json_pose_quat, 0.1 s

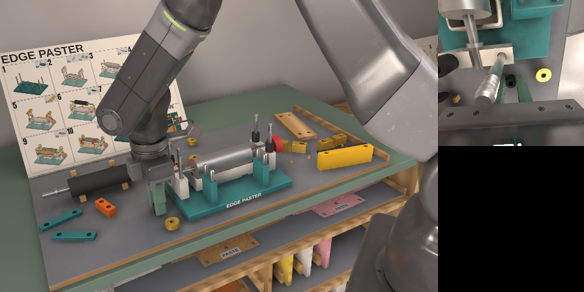R 548 0 851, 0 0 -100, -84 55 0, 19. Base. Camera 122 483 1319, 44 -76 -48, -87 -49 -4
{"arm": {"position": [0.548, 0.000, 0.851], "rotation": [0.000, -0.476, 0.879, -0.002], "gripper": 0.019}, "base": [0.000, 0.000, 0.000]}

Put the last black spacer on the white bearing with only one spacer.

{"arm": {"gripper": 0.000}}
